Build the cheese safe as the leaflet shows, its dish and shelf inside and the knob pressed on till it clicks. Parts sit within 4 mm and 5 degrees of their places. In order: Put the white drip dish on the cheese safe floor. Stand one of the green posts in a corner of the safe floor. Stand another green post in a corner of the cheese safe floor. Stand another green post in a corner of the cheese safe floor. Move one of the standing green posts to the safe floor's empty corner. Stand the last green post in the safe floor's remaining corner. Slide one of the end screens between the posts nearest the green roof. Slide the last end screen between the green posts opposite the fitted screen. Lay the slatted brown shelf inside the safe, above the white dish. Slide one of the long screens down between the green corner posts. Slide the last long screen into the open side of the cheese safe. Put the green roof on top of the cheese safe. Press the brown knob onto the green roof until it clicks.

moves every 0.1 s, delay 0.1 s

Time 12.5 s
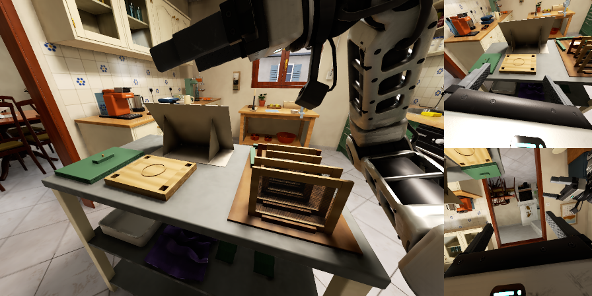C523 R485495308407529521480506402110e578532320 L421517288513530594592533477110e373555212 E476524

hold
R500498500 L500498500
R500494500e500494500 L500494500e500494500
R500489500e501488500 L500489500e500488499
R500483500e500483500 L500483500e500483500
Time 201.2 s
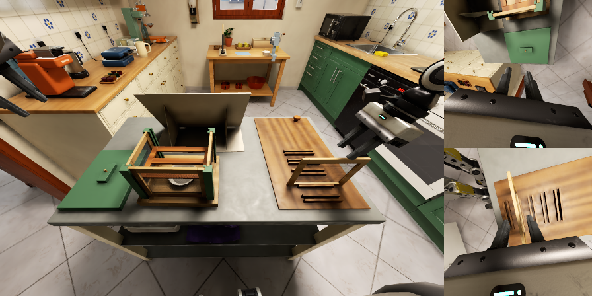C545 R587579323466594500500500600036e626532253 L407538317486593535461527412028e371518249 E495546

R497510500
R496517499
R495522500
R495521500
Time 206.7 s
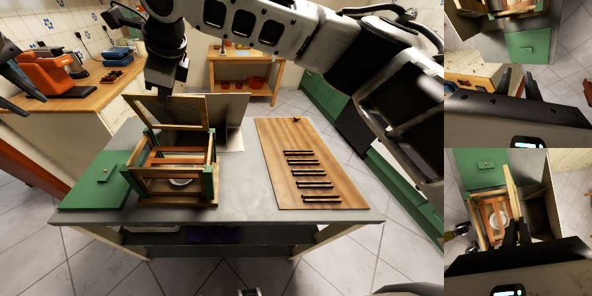C545 R462547339465587533505466594007e550517311 L407538317486593535461527412028e371518249 E495546

R502501499
R501501499500500499500
R500502499499499498500
R499501499499498498500
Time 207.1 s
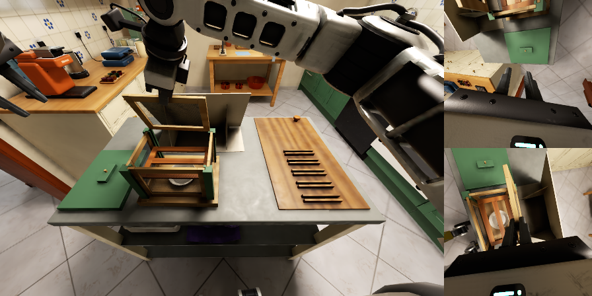C545 R462547339466588534505465594007e550517311 L407538317486593535461527412028e371518249 E495546

R499501500498498499500
R499499505494499500500
R499498511490500500500
R499498516487500500500
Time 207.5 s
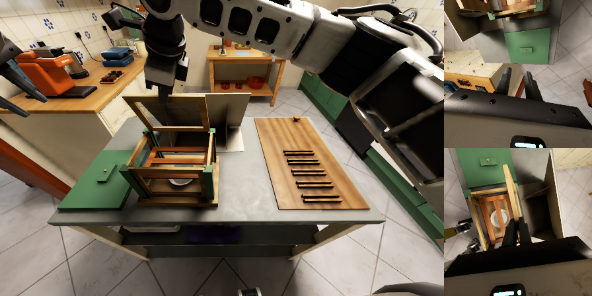C545 R462547340467590528502471596007e549517311 L407538317486593535461527412028e371518249 E495546

R500498518486500500500
R500499517486500500500
R499500516487500500500
R499502513491500500500
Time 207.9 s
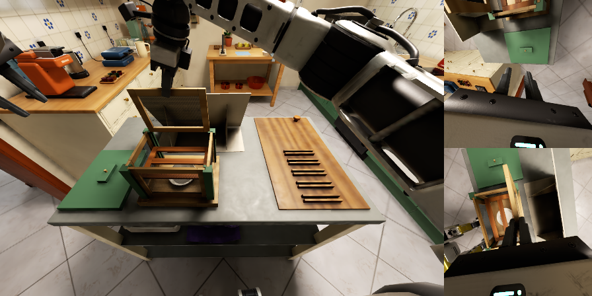C545 R462547348467594508502492600007e541518310 L407538317486593535461527412028e371518249 E495546

R500502508495500501500
R501501504498501501500
R501501502499501500500
hold
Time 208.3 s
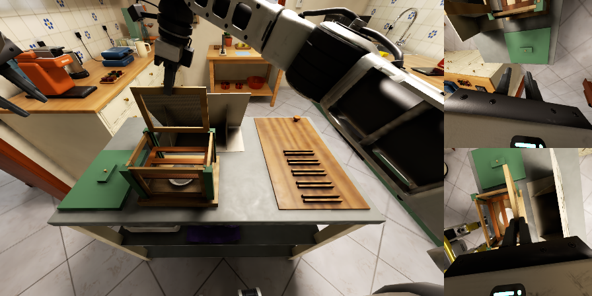C545 R462548351466594501502500600007e536518309 L407538317486593535461527412028e371518249 E495546

hold
R500504500
R500510500
R500520500
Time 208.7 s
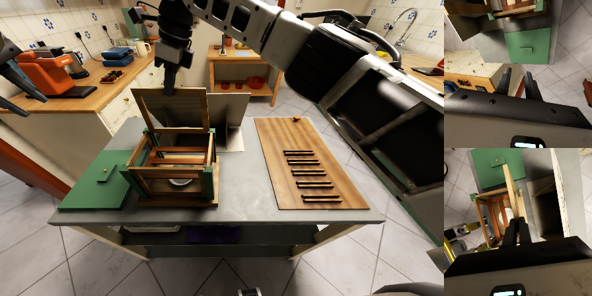C545 R462549351466594501502500600007e535518309 L407538317486593535461527412028e371518249 E495546

R500528500
R500533500
R500533500e507515503
R500534500
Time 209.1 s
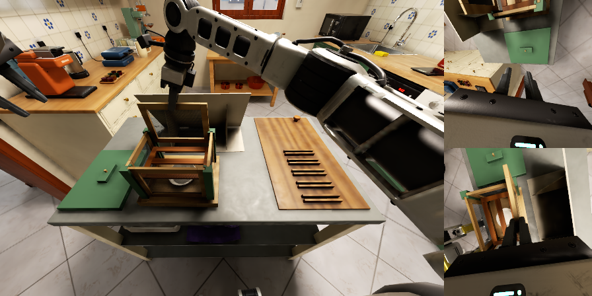C545 R461561351466594501502500600007e538525311 L407538317486593535461527412028e371518249 E495546

R500534500
R500534500
R500532500
R500527500
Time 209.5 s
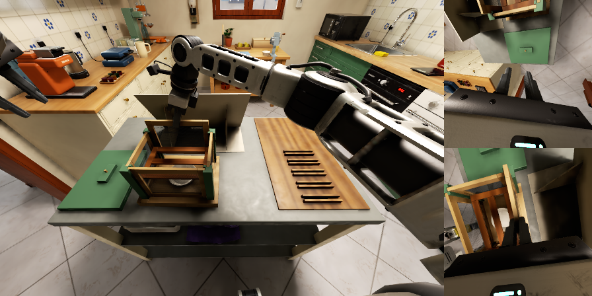C545 R461577351466594501502500600007e540533311 L407538317486593535461527412028e371518249 E495546

R500521500
R500514500
R500508500
R500503500
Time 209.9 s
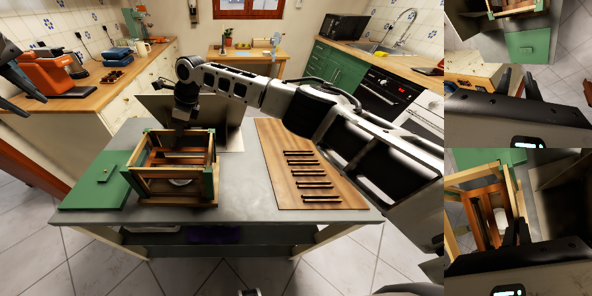C545 R461585351466594501502500600007e540538311 L407538317486593535461527412028e371518249 E495546

hold
hold
R500500500500500500521
hold
hold
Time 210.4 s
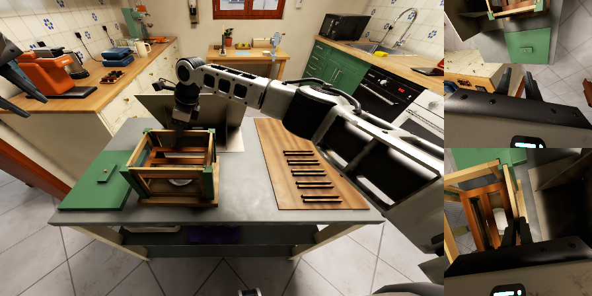C545 R461585351466594501502500600025e541539311 L407538317486593535461527412028e371518249 E495546

hold
hold
hold
R502493500 L498507502499499500500
R504485500 L495517505498497501540
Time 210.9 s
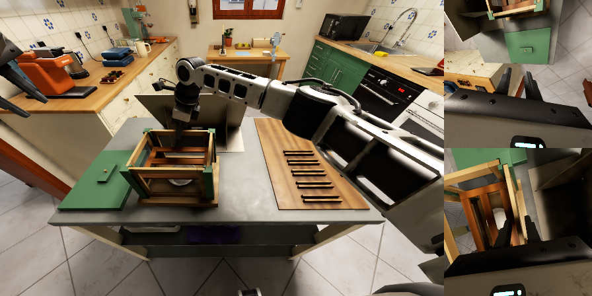C545 R461585351466594501502500600028e541539311 L407538317486593535461527412028e371518249 E495546

R508473500 L492531509496494502540
R513465499500501499500e511480503 L490542512495492503540
R526469497502508497500e526479504 L488549514495491503540
R540478495504515494500 L488551514495491503533
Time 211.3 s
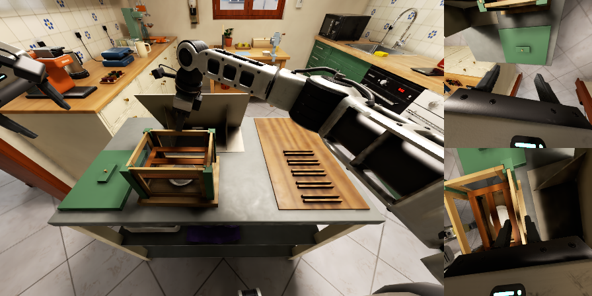C545 R464577351466594501503499600028e544534312 L405548320482594530467523408073e372521251 E495546

R549484493506520490500 L488552515495491503500
R552485492507523487500 L488552515495491503500
R554486492507523487500 L488552514494491503500
R555486492508523488500e531480494 L488552514494491503500e510510521
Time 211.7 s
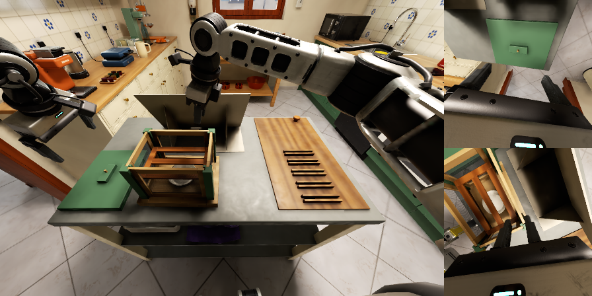C545 R481567348479597515525491596028e560526312 L400570326474595519479514403106e373526257 E495546

R555486491507521490500 L489551514495491503500e511509523
R554486490506518493500 L489550514495491503500e512513524
R553488490505515497500 L489545512496493503500
R552488490504513500500 L491538509497495502500
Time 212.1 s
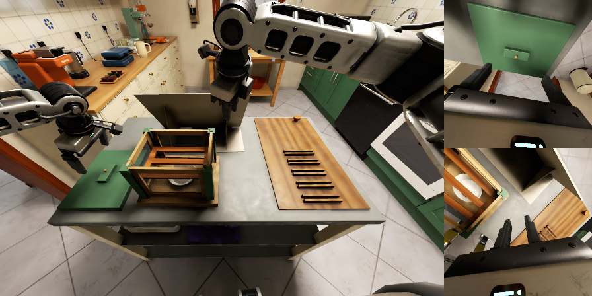C545 R508560343503595530554473580028e575519308 L394595333468595505494503400106e378531268 E495546

R552488489503510502500 L494526504498497501500
R551488489502508503500 L497516501
R550487490501507503500e543498471 L499507500
R550486490500505502500
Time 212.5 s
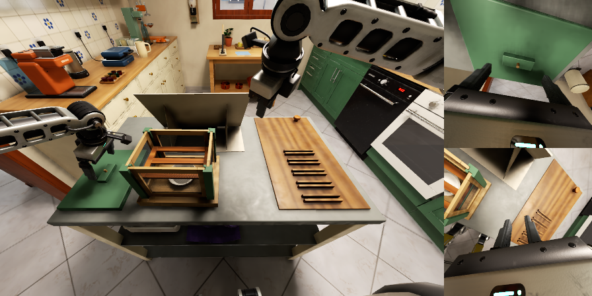C545 R530554338505594535566471569028e594519298 L391608335466594500499499400106e382535273 E495546

R550485490500504502500
R549483491501504502500
R548481492501506502500
R546480492501507502500
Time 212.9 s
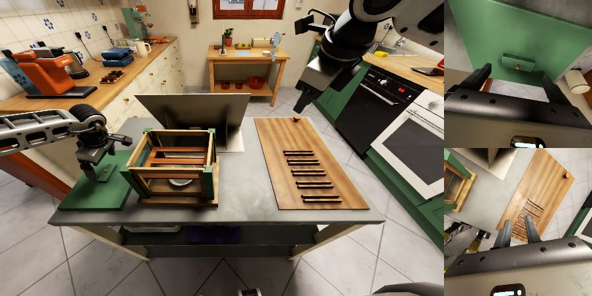C545 R551548334504593535572473564028e610520284 L391609335466594500499500400106e381536272 E495546

R541482493501508502500
R535485495501508501500
R524489497501506499500
R514493498500504499500
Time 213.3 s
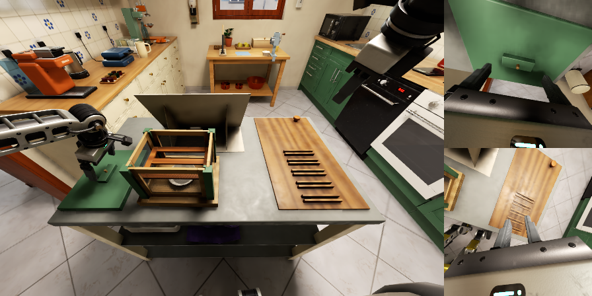C545 R569540331505593537580474555028e618521272 L391609335466594500499500400106e381536273 E495546

R507497499
hold
hold
hold
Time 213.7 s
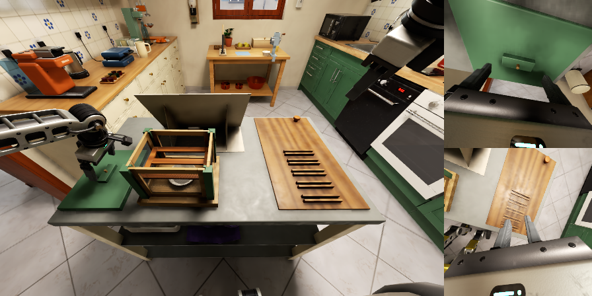C545 R573538330507593536581473552028e619521270 L391609335466594500499500400106e381536272 E495546

L499505501
L497510501
L496518500
L495523500
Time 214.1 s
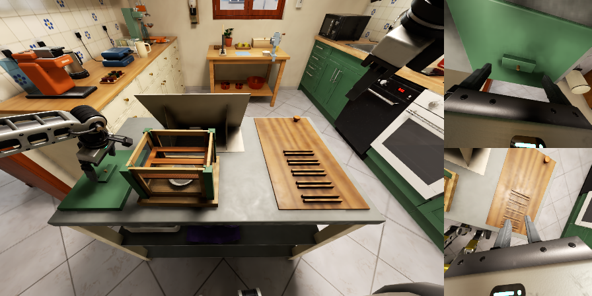C545 R573539330507593536581473552028e619521270 L390611336465594500499500400106e382537273 E495546

L495522500
L496518500
L498510500
L499504500500499501500
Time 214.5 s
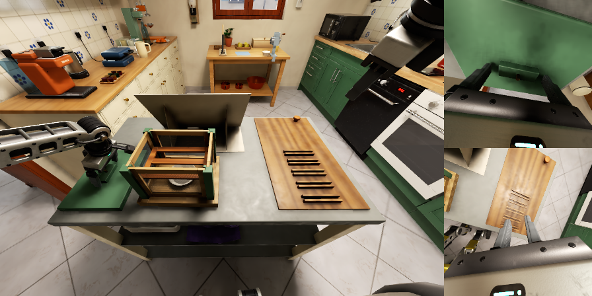C545 R573539330507593536581473552028e619521270 L388620336466594500499500400106e383540274 E495546

hold
L500500500500500500500
hold
L500499500500500500460
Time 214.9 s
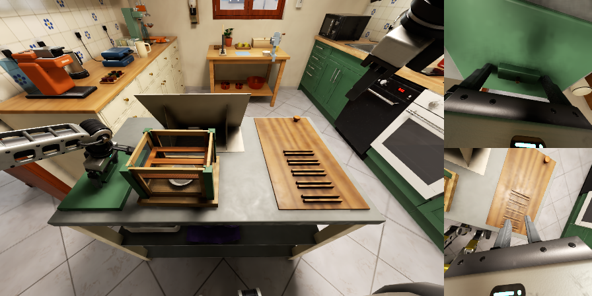C545 R573539330507593536581473552028e619521270 L388621336465594500499500400106e383541274 E495546

L500500500500500500460
L500500500500500500460
L500500500500500500490
L500500500500500500490
L500500500500500500490
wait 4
L500493500
L500483500
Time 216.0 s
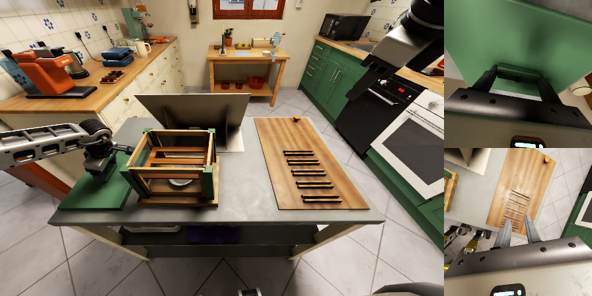C545 R573539330507593536581473552028e619521270 L388621336465594500499500400080e383541274 E495546

L500468501
L502456500500501500500
L503447500
L504445499500502500500
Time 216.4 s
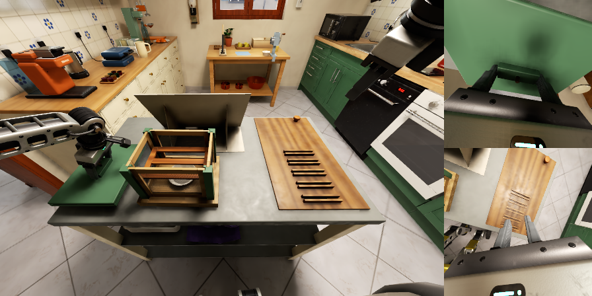C545 R573539330508593536581473552028e619521270 L388609336465594500499500400080e381536272 E495546

L506446498500505500500
L510446496500507500500
L516448495500511500500
L523453493500516500500
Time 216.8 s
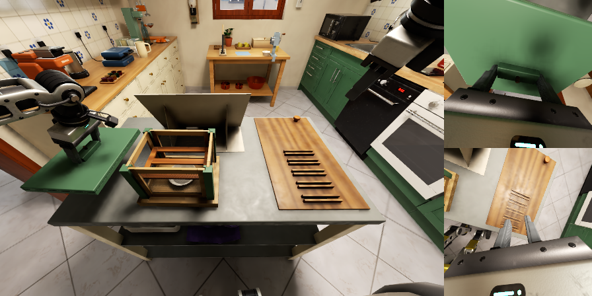C545 R573539330508593536581473552028e619521270 L391585335465594503492500400080e379528268 E495546

L532463492500522500500e498485494
L540474492500527500500e500486497
L545484493500529500500
L547492494500529500500
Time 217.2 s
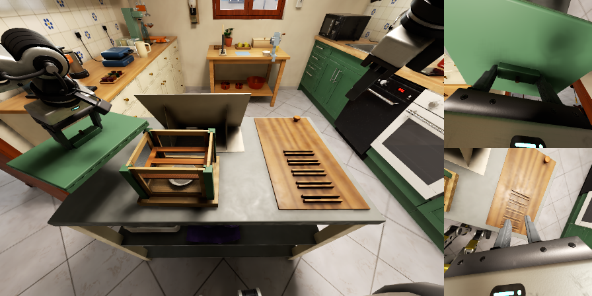C545 R573539330508593536581473552028e619521270 L404569331468594513461500408080e378522266 E495546

L549496497499529500500
L550497500499529500500
L551499505499529499500
L552499508499529499500
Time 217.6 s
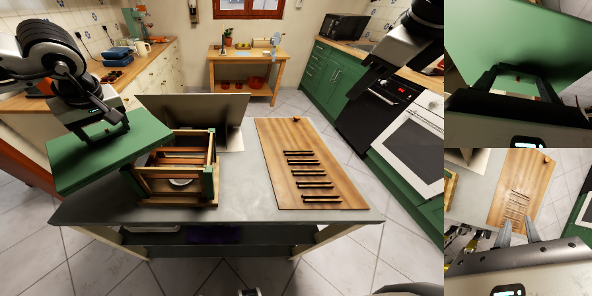C545 R573538330508593536581473552028e619521270 L425567329476594525425499434080e382520271 E495546

L551492508499529498500
L550484507499528498500
L547484504499527498500e518491517
L542491501499525498500e516493514
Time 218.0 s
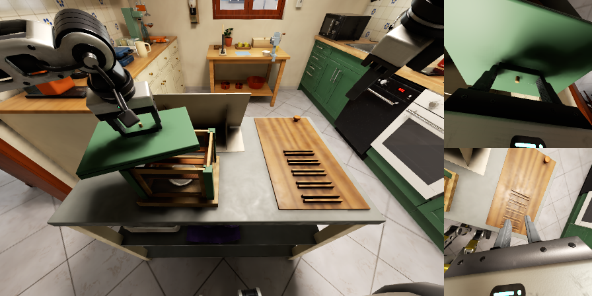C545 R573538330508593536581473552028e619521270 L445565332489595530406500467080e390518280 E495546

L530506500500519498500
L518519500500513499500
L508521499
L502514499
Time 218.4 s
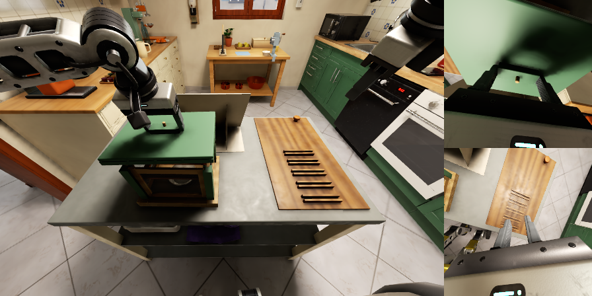C545 R573539330507593536581473552028e619521270 L461566333502595530400502502080e395519285 E495546

L500507499500500500500
hold
hold
hold
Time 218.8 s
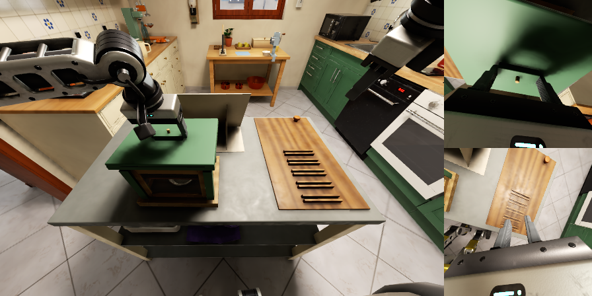C545 R573539330507593536581473552028e619521270 L462570332503595530400502504080e395521286 E495546

L500500500
L499501500500499500500
L499502500
L499502500
L500502499
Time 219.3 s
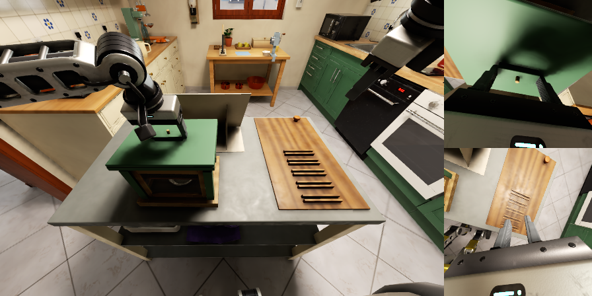C545 R573539330507593536581473552028e619521270 L461571332503595530400502503080e395521286 E495546

L502502499
L503502499
L504502499501500501500
L503502498501500502500
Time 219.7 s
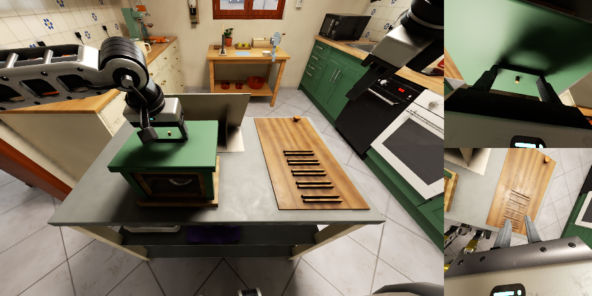C545 R573539330507593536581473552028e619521270 L462572332502595530400502502080e395522286 E495546

L501502496501500503500
L499502496501500502500
L497502498501500501500
L497502500501500500500
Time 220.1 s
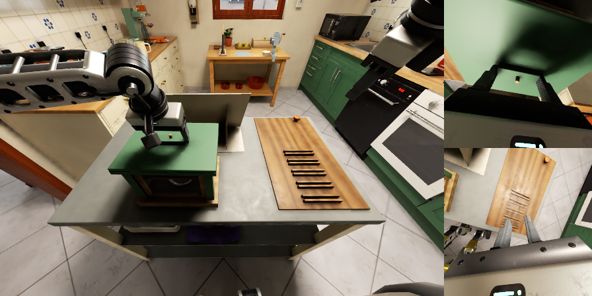C545 R573539330507593536581473552028e619521270 L462574331499595532400499502080e396522287 E495546

L498502500
L500502500501500499500
L501503500502500499500
L501503500
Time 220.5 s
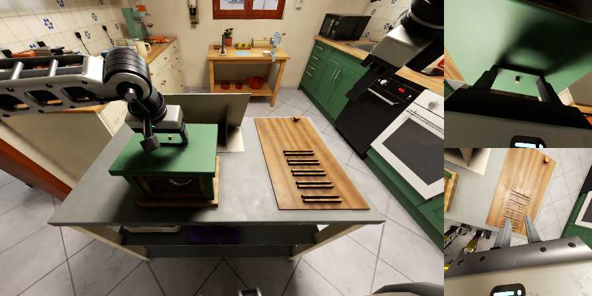C545 R573539330507593536581473552028e619521270 L462575331500594533400499503080e395523286 E495546

L500503500501500499500
L500502500
hold
L501500500
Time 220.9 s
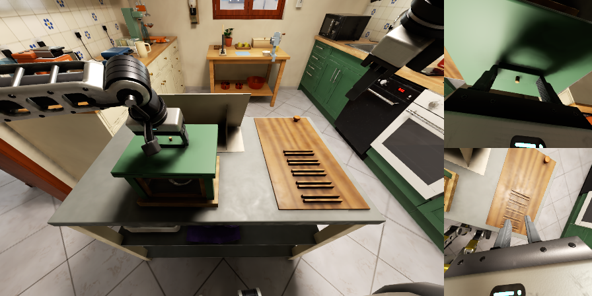C545 R573539330507593536581473552028e619521270 L462577331501594535400500503080e394524286 E495546

hold
L500501500500500500522
hold
hold
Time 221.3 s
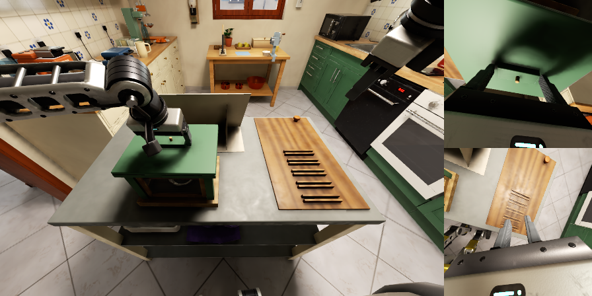C545 R573539330507593536581473552028e619521270 L462577332500594535400499503102e394524286 E495546

hold
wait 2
L500494498
L500487496
L500477493
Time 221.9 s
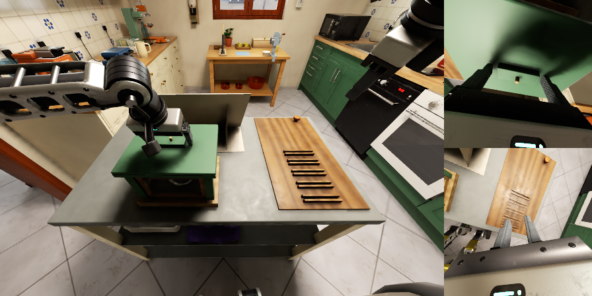C545 R573539330507593536581473552028e619521270 L462576331501594535400500503102e394523286 E495546

L500469492
L500469497
L500474504
L500483508
